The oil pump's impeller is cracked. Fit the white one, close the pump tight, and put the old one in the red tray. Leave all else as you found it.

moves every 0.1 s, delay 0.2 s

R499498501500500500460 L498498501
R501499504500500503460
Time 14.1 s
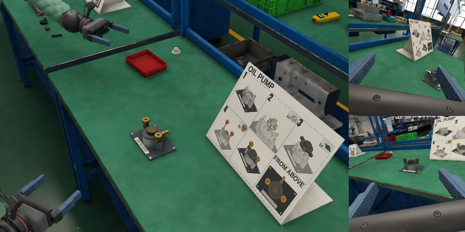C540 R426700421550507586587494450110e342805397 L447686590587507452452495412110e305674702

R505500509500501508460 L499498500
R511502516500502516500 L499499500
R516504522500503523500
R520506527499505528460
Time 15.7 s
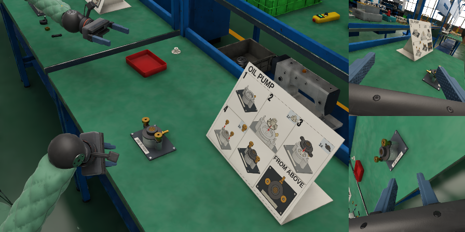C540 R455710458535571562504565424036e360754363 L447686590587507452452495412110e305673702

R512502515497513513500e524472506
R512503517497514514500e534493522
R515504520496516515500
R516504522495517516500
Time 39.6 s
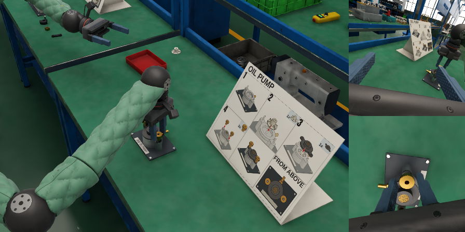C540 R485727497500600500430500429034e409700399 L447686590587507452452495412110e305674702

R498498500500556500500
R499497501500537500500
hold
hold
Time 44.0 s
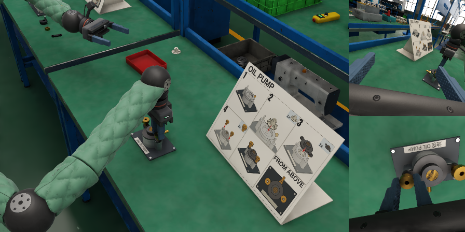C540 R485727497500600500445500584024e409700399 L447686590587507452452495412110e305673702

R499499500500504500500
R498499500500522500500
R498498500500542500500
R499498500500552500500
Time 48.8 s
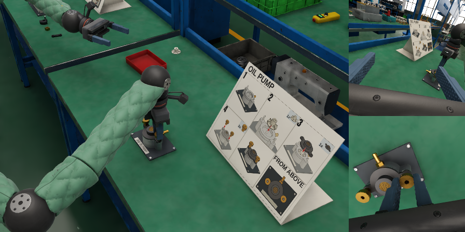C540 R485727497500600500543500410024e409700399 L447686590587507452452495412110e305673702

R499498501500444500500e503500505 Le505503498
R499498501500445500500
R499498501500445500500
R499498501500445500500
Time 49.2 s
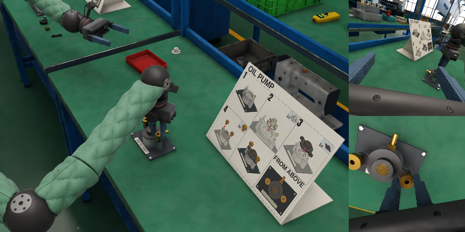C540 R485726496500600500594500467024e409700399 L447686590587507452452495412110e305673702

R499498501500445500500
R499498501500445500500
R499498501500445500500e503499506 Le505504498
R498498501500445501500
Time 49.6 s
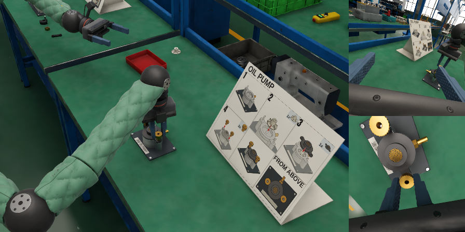C540 R485726496500600500590500543024e409700399 L447686590587507452452495412110e305673702

R498498501500445500500
R499498501500445500500
R499498500500448500500
R498497500500458500500
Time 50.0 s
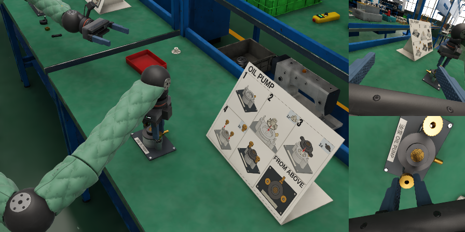C540 R485726497500600500533500594024e409700399 L447686590587507452452495412110e305674702

R498496500500472500500
R499495501500478500500
R499495501500481500500
R498493501500481500500
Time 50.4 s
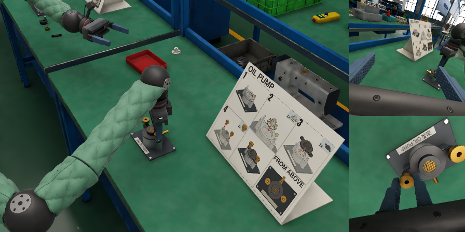C540 R485726497500600500474500597024e409700399 L447686590587507452452495412110e305674702

R498490500499482500500
R499486500499488500500e504494507 Le505503498
R499484501
R499488501
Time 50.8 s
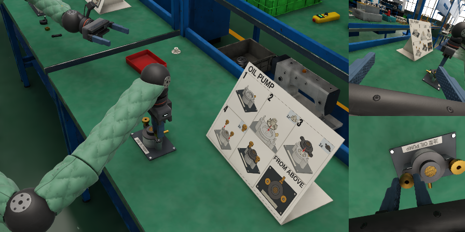C540 R485724497500600500449500586024e409699400 L447686590587507452452495412110e305674702

hold
hold
hold
R502497494500501500500
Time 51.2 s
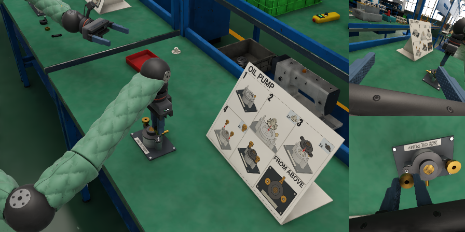C540 R485720497500600499446500584024e409697400 L447686590587507452452495412110e305673702

R507497486500504500500
R513498475501507500500
R517501469500508499500
R516515471500507499500
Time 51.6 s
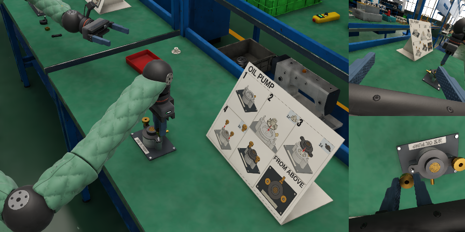C540 R487720493500600500449500586024e409697399 L447686590587507452452495412110e305673702

R512529480500506500500
R506536489
R501532497
R498524501
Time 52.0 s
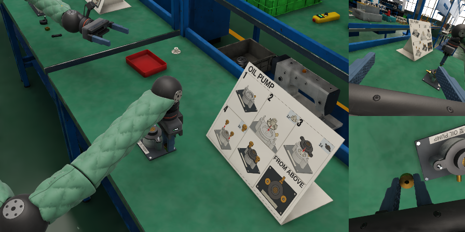C540 R493729482499600500457500590024e406700395 L447686590587507452452495412110e305673702

R498513501
R499508500
R499506500
R499503500
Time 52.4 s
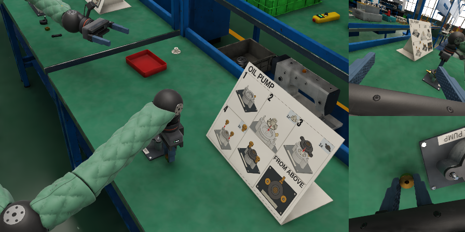C540 R494738482500600500457500590024e405704393 L447686590587507452452495412110e305673702

hold
hold
R499500501499500500512
hold
R499499501500500500500
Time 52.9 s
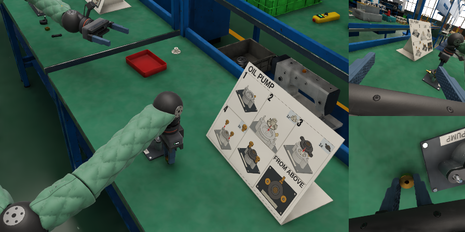C540 R494739482500600500457500590024e405705393 L447686590587507452452495412110e305673702

hold
R498492500500502500500
R498484500500505500500
R498477501500516499500e505493507
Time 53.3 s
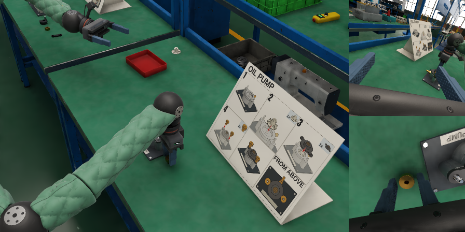C540 R494740482500600500457500590036e405705393 L447687590587507452452495412110e305673702

R498475502500533499500e506490508
R498474503500547500500
R497474504500554500500
R496478506500556500500
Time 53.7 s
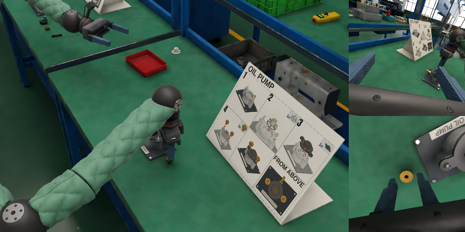C540 R493733482500600500480500598036e405702394 L447686590587507452452495412110e305673702

R494482508500556500500
R493486510500555500500
R492489512500555500500
R491492513500554500500e506498510
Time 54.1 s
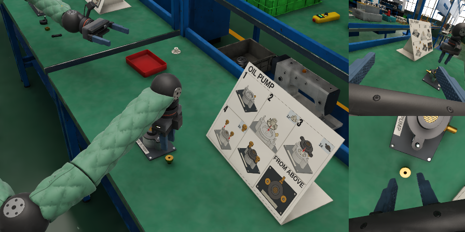C540 R492724484500600500554500584036e407699396 L447686590587507452452495412110e305673702

R490495514500553500500
R490497516500553499500
R489498518500554499500
R489498517500554500500
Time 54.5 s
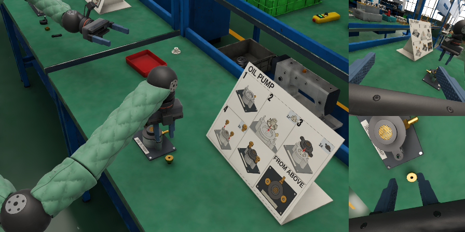C540 R489722489500600500597500523036e408698397 L447687590587507452452495412110e305673702

R489498516500553500500
R489499516500554500500e507500512
R489499517500554500500
R490498517500553500500
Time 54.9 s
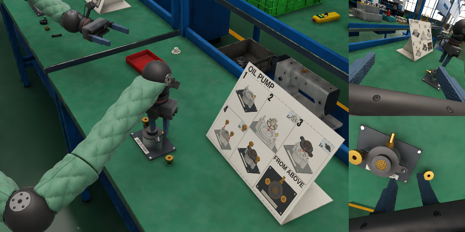C540 R485721496500600500587500450036e409699400 L447686590587507452452495412110e305673702

R489497517500553500500
R489498517500553500500e506494511
R489499517500553499500e504487508
R489498517500554499500e505489510
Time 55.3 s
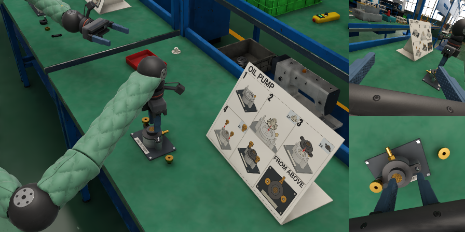C540 R481722503500600500528500404036e411699403 L447686590587507452452495412110e305673702

R489499516500554500500e507497513
R490498516500553500500e507501513
R490498517500552500500e506500512
R490499516500550500500
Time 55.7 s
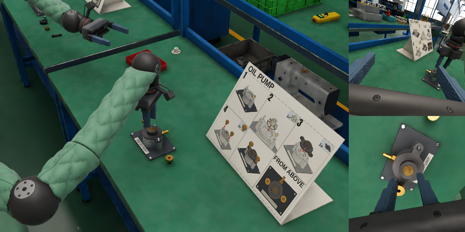C540 R477722509500600500455500411036e412694404 L447687590587507452452495412110e305673702

R491498513500543500500
R493497509500530500500
R496498505500517500500
R498499503
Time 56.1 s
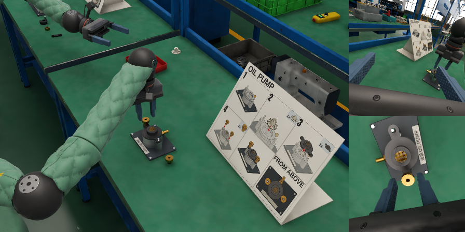C540 R474722515500600499408500461036e413694408 L447686590587507452452495412110e305673702

hold
hold
R499505500500500500497
R499511499
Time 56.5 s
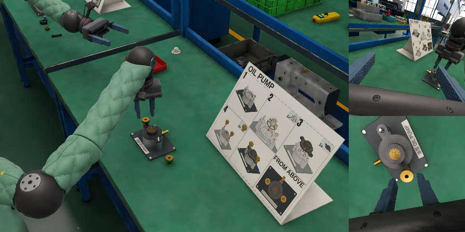C540 R473722517500600499403500475036e414694408 L447686590587507452452495412110e305673702

R499514499
R499510500
R499505500
hold
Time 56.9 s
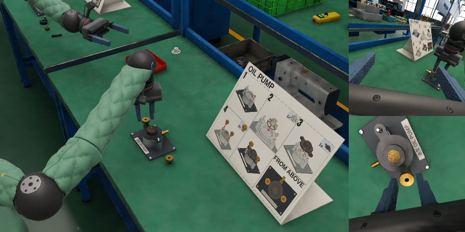C540 R473726516500600499403500475033e413695408 L447686590587507452452495412110e305673702

hold
R498498500500500499467
hold
hold
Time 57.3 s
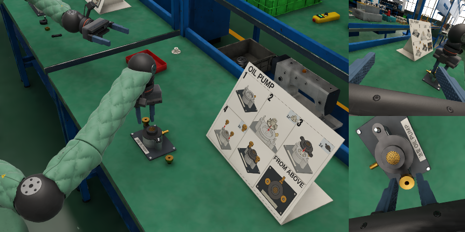C540 R473728516500600499403500475033e413696408 L447686590587507452452495412110e305673702

hold
R498498501500496501500
R498498501500478501500
R498498501500457500500
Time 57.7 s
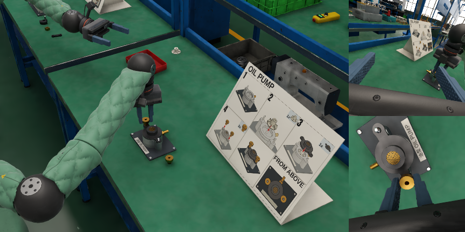C540 R473728516501600499403500475025e413696407 L447687590587507452452495412110e305673702

R498498500500446500500e502502504
R498498500500443500500
R498498500500443501500
R498498500500442501500
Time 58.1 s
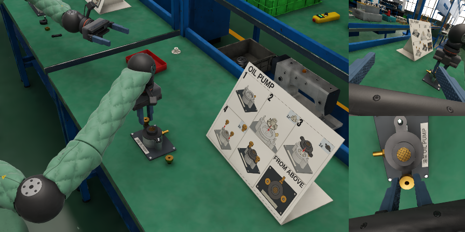C540 R473728516500600500426500432025e413696407 L447686590587507452452495412110e305673702

R498498500500442500500e503502505
R498498500500444500500
R498498500500443500500
R498498500500442500500
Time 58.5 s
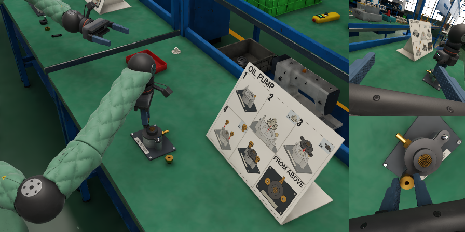C540 R473728517500600500497500400025e413697407 L447687590587507452452495412110e305673702

R498498500499442500500
R498498500499442500500e503501506
R498498499499443500500
R498498499499443500500
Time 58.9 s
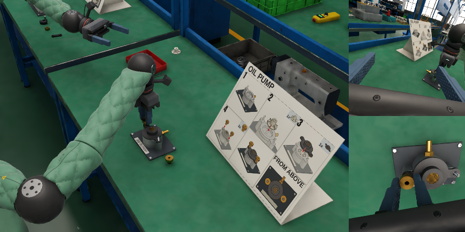C540 R473728517500600500570500428025e413698408 L447686591587507452452495412110e305673702

R498498499499444500500
R498498499499443500500
R499498499499442500500
R499498499499443500500e503500506 Le505505498
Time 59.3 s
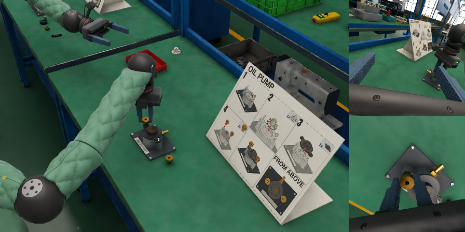C540 R473728517500600500600500500024e413698408 L447686591587507452452495412110e305673702

R499498499500443500500
R499498499500443500500
R499498499500443500500
R499498499500444500500
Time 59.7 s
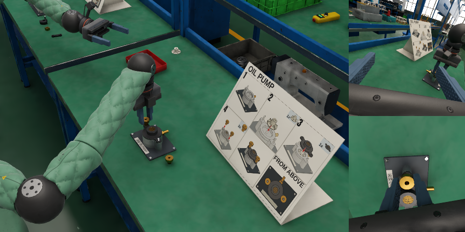C540 R473728517500600500569500572024e413698408 L447687591587507452452495412110e305674702

R499498500500444500500e503502506
R499498500500444500500
R499498500500443500500
R499498500500448500500
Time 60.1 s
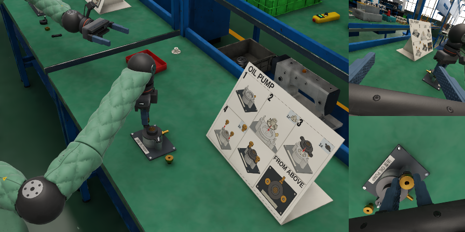C540 R473728517500600500497500600024e413698408 L447686591587507452452495412110e305674702

R499498500500467500500
R499498500500486500500
hold
hold
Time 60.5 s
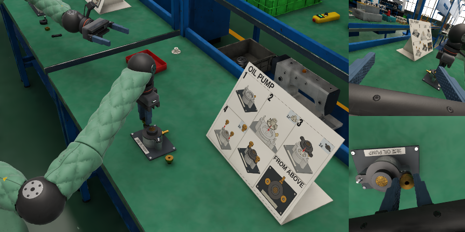C540 R473728516500600500434500575024e413699408 L447686590587507452452495412110e305674702

R499498500500500500510
hold
hold
hold
R499498500500504500500
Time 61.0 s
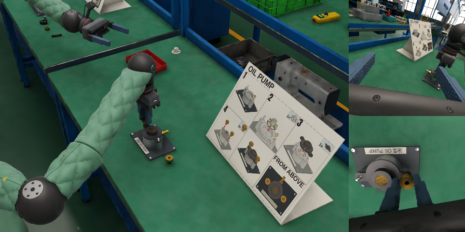C540 R473728516500600500433500574024e413699408 L447686590587507452452495412110e305674702

R499498501500523500500e503499506
R499498501500544500500
R498498500500556499500
R498499500500558500500
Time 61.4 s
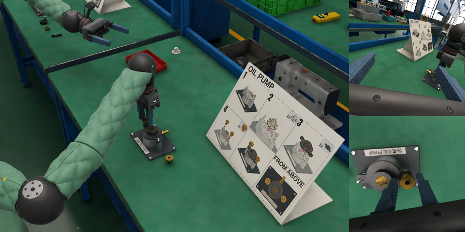C540 R473727516500600500442500582034e413699408 L447686590587507452452495412110e305674702

R499498500500559500500e503501506
R499498500500560500500
R499498500500559500500
R498499500500560500500e503500506
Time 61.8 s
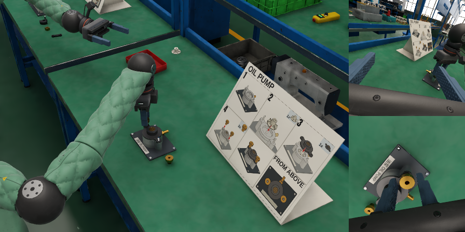C540 R473727516500600500519500598034e413698408 L447686590587507452452495412110e305674702

R499498501500559500500
R499498500500558499500
R499498500500559499500
R498498500500560500500e503499506
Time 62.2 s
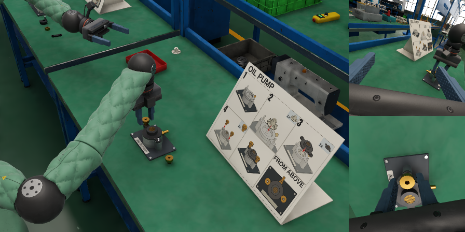C540 R473728516500600500586500551034e413697408 L447686590587507452452495412110e305674702

R499498501500559500500
R499498500500558500500
R499498500500559500500
R499498500500560500500
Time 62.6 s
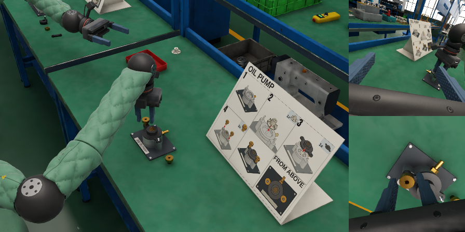C540 R473727516500600500596500470034e413697408 L447686590587507452452495412110e305674702

R498498501500559499500e503498506
R498498501500559499500
R499497500500559500500
R499499500500559500500
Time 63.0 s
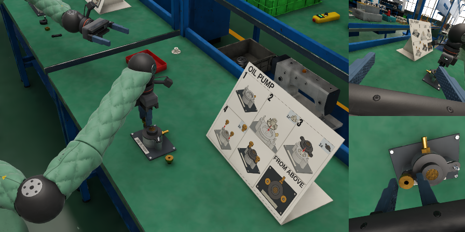C540 R473728516500600500542500409034e413697408 L447686590587507452452495412110e305674702

R499499500500560500500
R499499500500559500500
R499498500500558500500e503499506
R499498501500559500500
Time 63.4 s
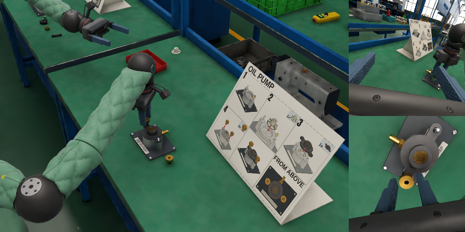C540 R473727516500600500460500408034e413697407 L447686590587507452452495412110e305674702

R498498501500559500500
R498499500500555500500
R499498500500536500500
R499498500500515500500
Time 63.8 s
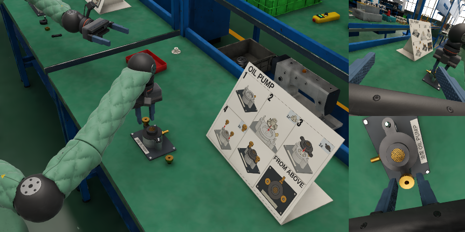C540 R473727517500600500406500467034e413696407 L447686590587507452452495412110e305674702

hold
R499499500500500500465
hold
hold
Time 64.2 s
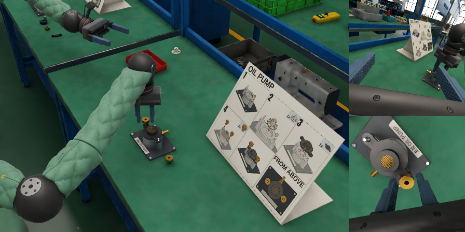C540 R473727516500600500400500500034e413696407 L447686590587507452452495412110e305674702

hold
R499498500500496500500
R499498500500477500500
R499498500500455500500e503499506
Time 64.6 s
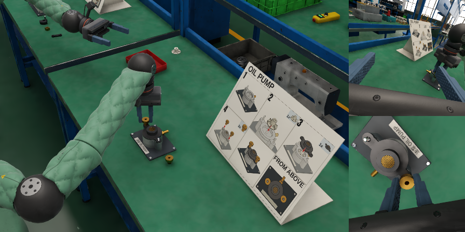C540 R473727516500600500400500499024e413696407 L447686590587507452452495412110e305674702

R498498500500443500500
R498498500500442500500
R498498500500441500500
R498498500500441500500
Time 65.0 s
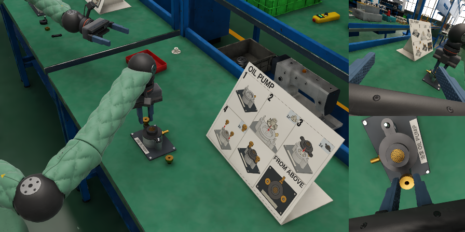C540 R473727516500600500414500450024e413696407 L447686590587507452452495412110e305674702

R498498500500441500500
R498498500500440500500e502501504
R498498500500441500500
R498498500500442500500
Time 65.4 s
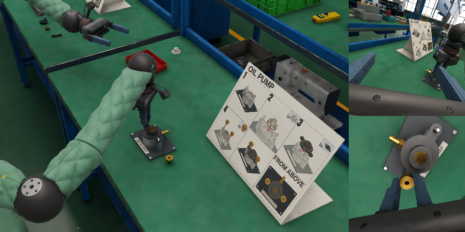C540 R473727516500600500480500402024e413697408 L447686591587507452452495412110e305674702

R498498500500441500500
R498498500500440500500
R498498499500440500500
R498498499500440500500e502502504
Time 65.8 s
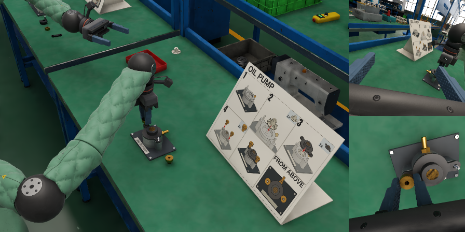C540 R473727517500600500558500419024e413697408 L447686591587507452452495412110e305674702

R498498499500441500500
R498498499500442500500
R498498499499440500500
R498497499499440500500e503501506
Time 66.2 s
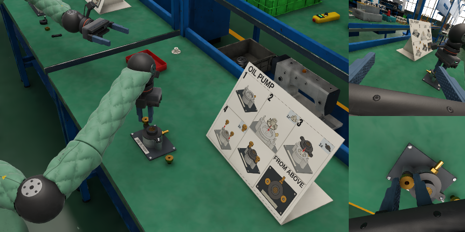C540 R473727517500600500599500489024e413697407 L447686591587507452452495412110e305674702

R498497499499441500500
R498497499500442500500
R498497499500442500500
R498497499499442500500
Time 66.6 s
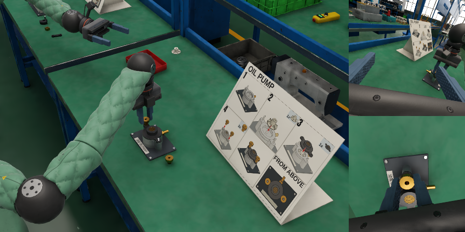C540 R473727517500600500574500568024e413698408 L447686590587507452452495412110e305673702

R498497499499440500500e503501506
R499497499499441500500
R499497499499441500500
R498497499499444500500
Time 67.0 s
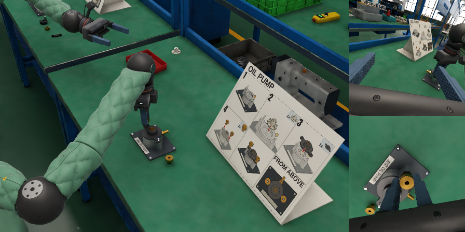C540 R473727517501600500500500600024e413698407 L447686590587507452452495412110e305673702

R498497500499463500500
R498497500499485500500
hold
hold
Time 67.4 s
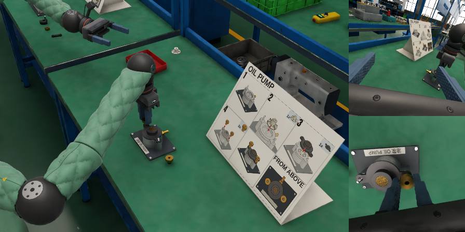C540 R473727516500600500434500575024e413699407 L447686590587507452452495412110e305673702

R498497500499500500510
hold
hold
R499499500500501500500
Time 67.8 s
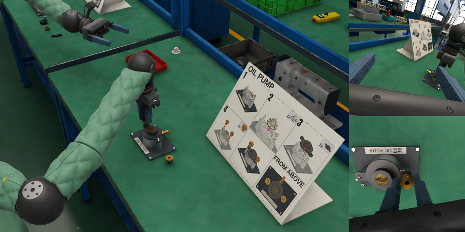C540 R473727516500600500432500573033e413699408 L447686590587507452452495412110e305673702

R500499500500504500500
R500499500500522500500e503500506
R499498501500541500500
R498498501500552500500
